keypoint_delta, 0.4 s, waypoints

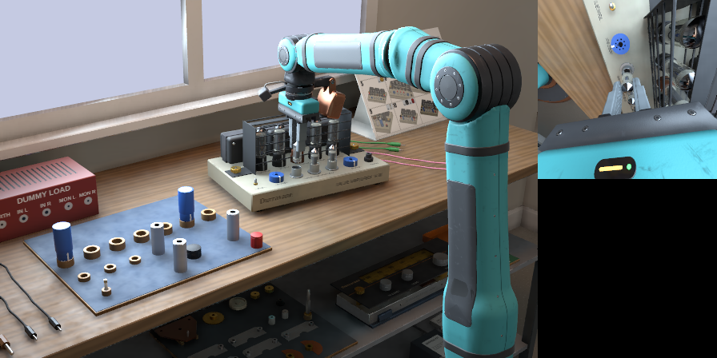R 74 625 1660, 0 100 0, -49 0 87, 19. Camera 762, 0 40 92, 100 -1 0

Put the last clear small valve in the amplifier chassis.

R498500498492501517510501484
